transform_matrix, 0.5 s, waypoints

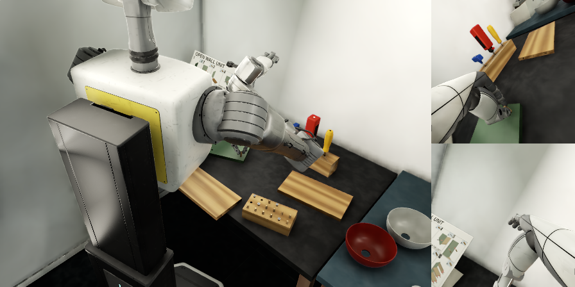R 697 -26 1108, 49 20 -85, 87 -15 47, 104, tips 6 -36 117, 25 138 116, 7 138 116, -12 139 112. L 571 -25 797, 5 -6 -100, -63 77 -8, 0, tips 17 -40 134, 18 -61 135, 7 -47 74, -11 -44 65. Base. Camera -492 -500 1736, 69 39 -61, 50 -87 0
right matrix: 0.034 0.872 0.488 0.697 0.967 -0.152 0.204 -0.026 0.253 0.465 -0.848 1.108; gripper: 0.104; thumb: 0.006 -0.036 0.117; index: 0.025 0.138 0.116; middle: 0.007 0.138 0.116; ring: -0.012 0.139 0.112
left matrix: -0.774 -0.631 0.053 0.571 -0.633 0.771 -0.061 -0.025 -0.002 -0.081 -0.997 0.797; gripper: 0.000; thumb: 0.017 -0.040 0.134; index: 0.018 -0.061 0.135; middle: 0.007 -0.047 0.074; ring: -0.011 -0.044 0.065
base: 0.000 0.000 0.000

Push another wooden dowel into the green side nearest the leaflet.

right thumb: 0.006 -0.037 0.116; middle: 0.007 0.138 0.117
left matrix: -0.774 -0.631 0.057 0.571 -0.633 0.771 -0.069 -0.025 0.000 -0.089 -0.996 0.792; thumb: 0.017 -0.039 0.134; index: 0.018 -0.062 0.135; ring: -0.011 -0.044 0.066
